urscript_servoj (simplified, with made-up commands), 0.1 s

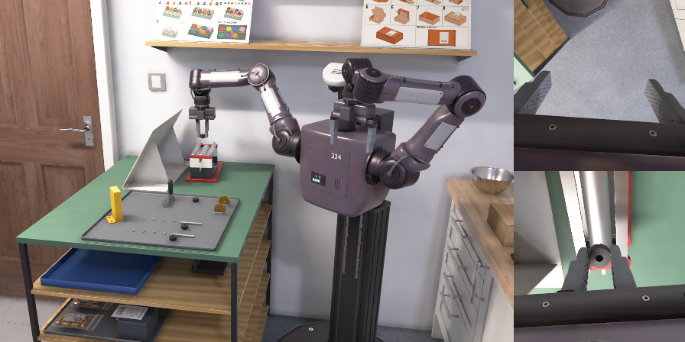R joints 19 140 -71 68 -73 57 -2, 55 -739 198, 0 0 -100, -64 77 0, 24. L joints 8 147 29 111 82 115 -63, 259 164 384, 0 0 -100, 0 100 0, 110. Torso joints 631. Base. Camera 1447 940 779, -68 -66 -33, -70 72 2
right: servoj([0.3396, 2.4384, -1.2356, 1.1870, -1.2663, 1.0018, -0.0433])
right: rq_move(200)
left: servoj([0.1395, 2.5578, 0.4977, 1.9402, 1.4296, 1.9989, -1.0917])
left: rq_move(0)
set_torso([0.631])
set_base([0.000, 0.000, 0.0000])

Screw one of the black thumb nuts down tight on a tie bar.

right: servoj([0.3394, 2.3673, -1.3701, 1.0385, -1.2443, 1.0677, 0.0859])
right: rq_move(252)
left: servoj([0.1385, 2.5593, 0.4969, 1.9405, 1.4339, 1.9989, -1.0884])
set_base([0.000, 0.000, -0.0003])
